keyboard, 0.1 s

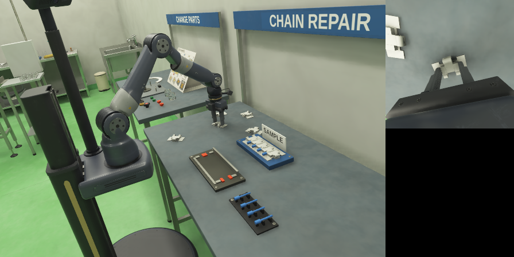R 44 593 1337, 1 100 0, 65 -1 -76, 43. Base. Camera 614, -6 41 91, 99 15 0

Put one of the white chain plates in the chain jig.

> f1 x12
